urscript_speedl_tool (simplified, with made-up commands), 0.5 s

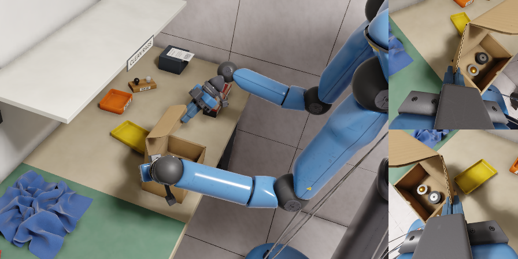R 65 937 1180, -61 71 -34, -49 0 87, 6. L -37 937 905, -24 71 66, 94 0 35, 6. Base. Camera 1085, 7 64 76, 99 -11 0

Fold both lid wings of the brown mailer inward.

right: speedl(in_tool([0.009, -0.057, 0.010, -0.66, 0.01, 0.65]), a=5)
right: rq_move(255)
left: speedl(in_tool([0.010, 0.057, 0.009, 0.66, 0.00, -0.65]), a=5)
left: rq_move(255)
set_base([0.000, 0.000, 0.000])
